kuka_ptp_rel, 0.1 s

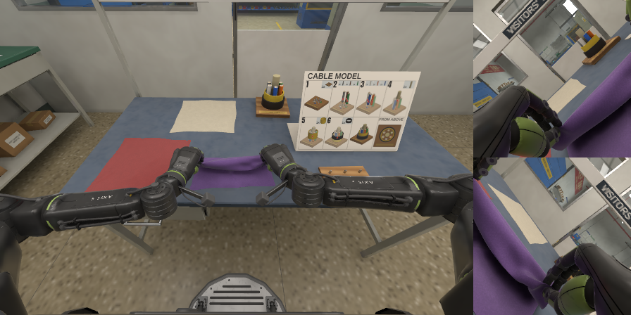R joints 70 48 -96 128 -5 -65 76, 492 -104 867, 55 0 -84, 76 40 50, 0, tips 16 42 122, 21 56 124, 4 56 124, -12 52 122, -28 54 110. L joints 57 51 -86 133 -11 -73 80, 477 129 876, 58 -2 -82, -80 21 -57, 0, tips 16 -46 121, 22 -57 126, 4 -54 124, -13 -51 122, -28 -53 109. Torso joints 355. Base. Head 0 48. Camera 101 0 1322, 67 0 -74, 0 -100 0

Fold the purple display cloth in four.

R: PTP_REL {A1 -1.45, A2 0.01, A3 -0.42, A4 0.53, A5 -2.98, A6 -0.85, A7 0.65}
L: PTP_REL {A1 -1.62, A2 0.12, A3 -0.81, A4 0.56, A5 -3.51, A6 -0.64, A7 0.61}
